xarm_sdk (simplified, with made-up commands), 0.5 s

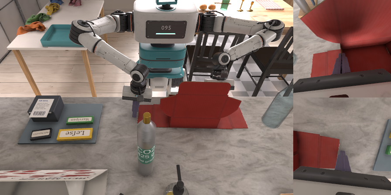R 459 -160 19, 0 -11 -99, -3 -99 11, 0. L 487 234 52, 57 -2 -82, -3 -100 0, 2. Base. Camera 1107 -127 776, -71 3 -70, 2 100 2
right.set_servo_cartesian([458.8, -160.4, 19.0, 173.8, -0.1, -2.0])
right.set_gripper_position(0)
left.set_servo_cartesian([486.8, 234.0, 52.0, 179.9, -34.5, -1.4])
left.set_gripper_position(11)
base.move(0.0, 0.0, 0.0)

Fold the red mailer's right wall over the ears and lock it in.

right.set_servo_cartesian([458.8, -146.0, 11.1, 174.0, 0.3, -2.3])
left.set_servo_cartesian([487.0, 234.0, 42.1, 179.9, -33.8, -1.6])
left.set_gripper_position(0)
